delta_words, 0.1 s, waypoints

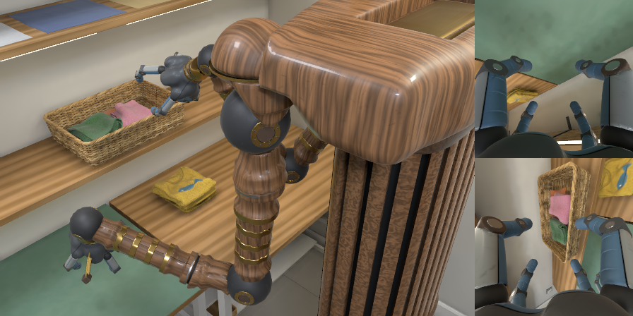R -245 581 1268, -61 53 59, -22 60 -77, 119, tips 0 -69 179, 69 0 179, 0 69 179, -69 0 179. L -444 967 988, -21 82 53, -71 24 -66, 119, tips 0 69 179, 69 0 179, 0 -69 179, -69 0 179. Base. Camera 1196, -2 55 83, 100 3 0

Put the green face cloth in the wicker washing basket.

done
